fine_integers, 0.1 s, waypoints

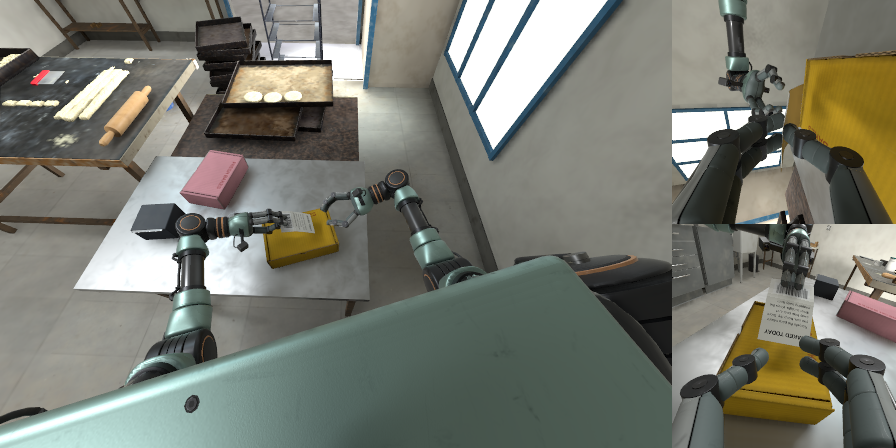R 501 -104 137, 2 93 -36, 97 7 25, 30, tips 0 -24 145, 12 23 146, -12 23 147. L 503 42 157, 0 -97 -26, 0 26 -97, 0, tips 0 6 145, 12 -6 146, -12 -6 146. Base. Camera 118 -19 746, 49 -14 -86, -28 -96 0
50060,-10439,13737,-13230,-16870,-11855,3011,0,-2410,14524,1152,2298,14641,-1152,2323,14652,50267,4222,15668,-13,-24871,19106,0,0,601,14471,1152,-604,14650,-1152,-613,14637,0,0,0

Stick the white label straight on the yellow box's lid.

50126,-10417,13705,-13365,-16887,-11916,3021,0,-2462,14515,1151,2424,14614,-1151,2311,14658,50128,3742,13668,128,-24953,19136,0,0,-711,13795,1151,541,14111,-1152,439,14139,13,24,3
